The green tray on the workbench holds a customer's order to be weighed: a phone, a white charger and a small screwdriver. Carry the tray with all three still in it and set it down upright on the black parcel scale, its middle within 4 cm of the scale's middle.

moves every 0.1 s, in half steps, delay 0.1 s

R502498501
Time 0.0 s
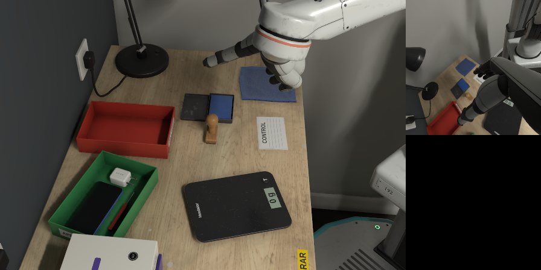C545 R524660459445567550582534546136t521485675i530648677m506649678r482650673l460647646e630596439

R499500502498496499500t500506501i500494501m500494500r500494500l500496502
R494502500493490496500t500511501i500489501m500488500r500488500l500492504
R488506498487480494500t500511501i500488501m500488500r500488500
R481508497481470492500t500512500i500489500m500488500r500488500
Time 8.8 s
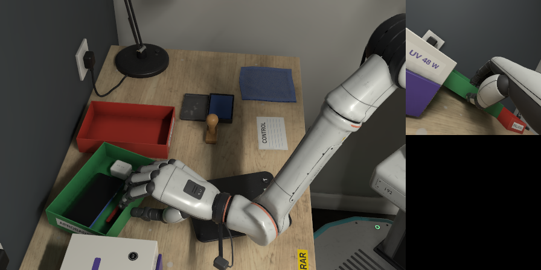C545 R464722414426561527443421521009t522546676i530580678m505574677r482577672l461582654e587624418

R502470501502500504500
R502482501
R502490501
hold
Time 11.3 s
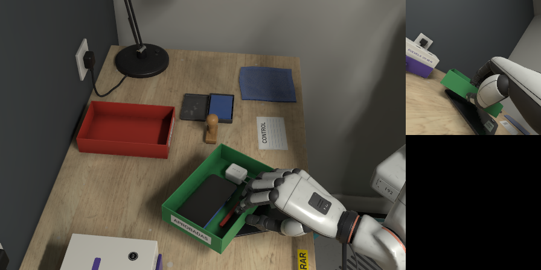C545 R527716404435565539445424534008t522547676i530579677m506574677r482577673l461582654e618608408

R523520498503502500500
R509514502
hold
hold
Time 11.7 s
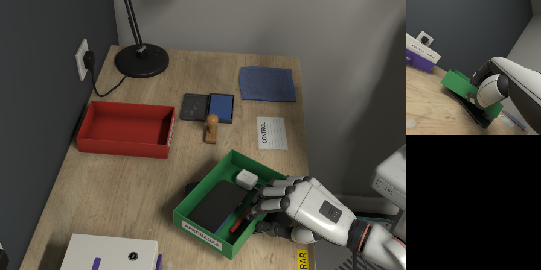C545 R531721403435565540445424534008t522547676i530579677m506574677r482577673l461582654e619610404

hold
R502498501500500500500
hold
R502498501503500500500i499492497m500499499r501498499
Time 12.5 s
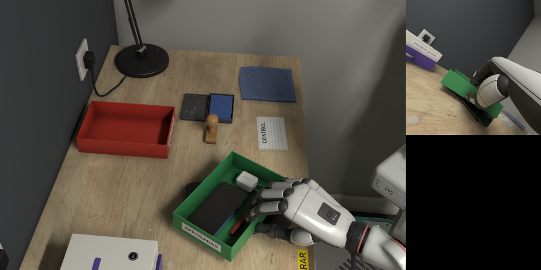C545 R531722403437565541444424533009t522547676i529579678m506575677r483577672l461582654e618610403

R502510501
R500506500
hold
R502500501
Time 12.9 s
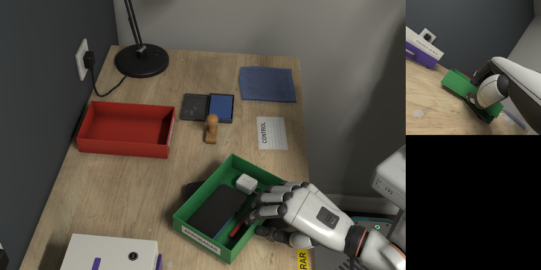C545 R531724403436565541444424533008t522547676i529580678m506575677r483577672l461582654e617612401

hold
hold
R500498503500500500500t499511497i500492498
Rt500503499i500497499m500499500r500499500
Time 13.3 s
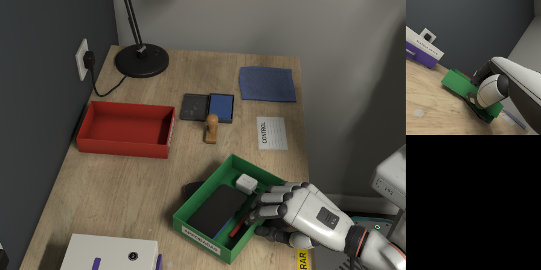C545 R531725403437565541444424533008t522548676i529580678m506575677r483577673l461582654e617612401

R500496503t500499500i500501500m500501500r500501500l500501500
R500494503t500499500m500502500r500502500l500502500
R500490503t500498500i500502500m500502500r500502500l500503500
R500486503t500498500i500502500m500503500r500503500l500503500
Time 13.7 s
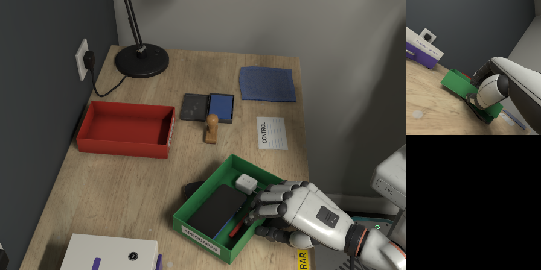C545 R531724403437566541443425533013t522545676i529581678m506577677r483578673l461583654e617612402

R502476501t500495500i500507500m500507500r500507500l500507500
R503466500t500489500i500512500m500516500r500510499l500512500
R506448500t500486500i500516500m500520501r500517500l500514501
R510436498t500484500i500517500m500521501r500522500l500517501
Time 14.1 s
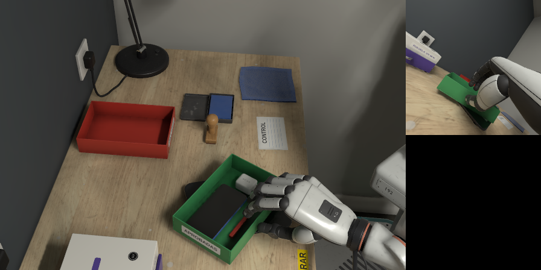C545 R531718403436565541444424533032t522537676i529591678m506589677r483587672l461594655e619609405

R518428491t500487500i500515500m500517500r500518501l500516500
R526426485t500493500r500512500l500512500
R536432478t500499500
R542442475t500501500
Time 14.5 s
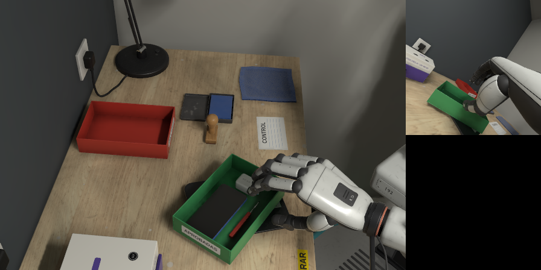C545 R536702400436565541444424533065t521522676i529609678m506609677r483609673l461613655e629602415

R542460475
R535474477
R527484483
R516490490
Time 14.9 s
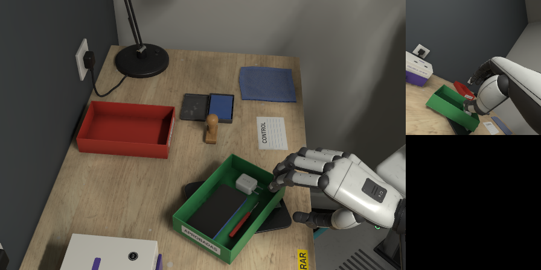C545 R544694394436565541444424533064t521523676i529609678m506610677r483610673l461614655e636599421

R507496495
hold
hold
hold
hold
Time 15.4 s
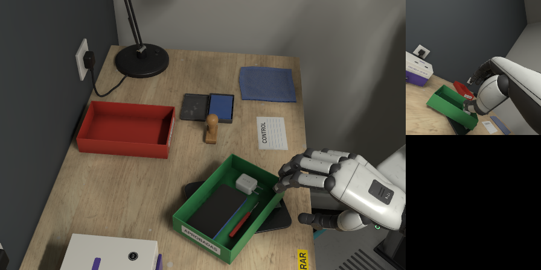C545 R546693393436565541444424533064t521523676i529609678m506610677r483610673l461614655e637598421

hold
R499500504
hold
hold
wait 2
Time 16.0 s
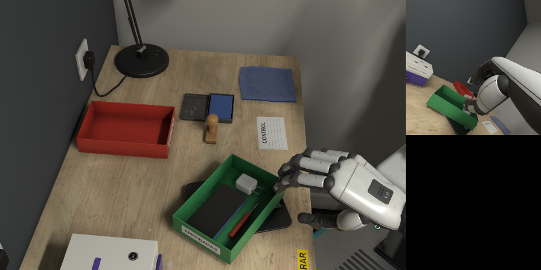C545 R546694394436565541444424533064t521523676i529609678m506610677r483610673l461614655e637598421

hold
hold
hold
hold
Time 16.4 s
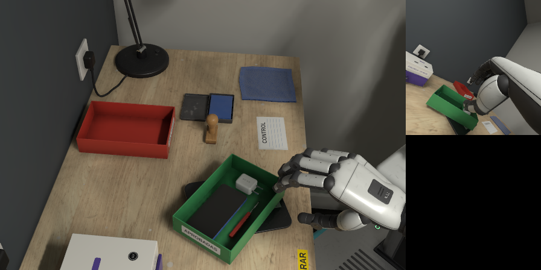C545 R546694394436565541444424533064t521523676i529609678m506610677r483610673l461614655e637598421

hold
hold
hold
hold
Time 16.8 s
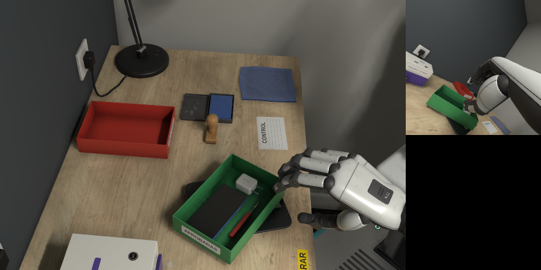C545 R546694394436565541444424533064t521523676i529609678m506610677r483610673l461614655e637598421

done
